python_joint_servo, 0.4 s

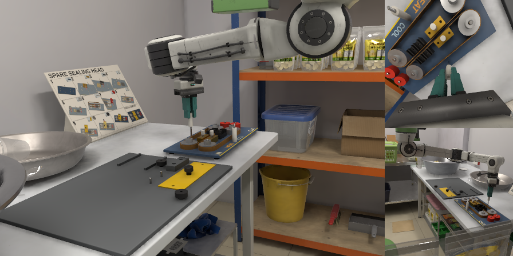R joints -2 82 84 68 -81 -92 -36, 814 -333 102, 0 0 -100, 49 87 0, 14. Torso joints 316. Base. Camera 206 779 348, 46 -86 -23, -88 -47 -4
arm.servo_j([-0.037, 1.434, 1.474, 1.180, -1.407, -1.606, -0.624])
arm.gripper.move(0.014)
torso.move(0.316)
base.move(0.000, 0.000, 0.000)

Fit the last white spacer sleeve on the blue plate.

arm.servo_j([-0.036, 1.387, 1.513, 1.163, -1.380, -1.548, -0.615])
arm.gripper.move(0.007)
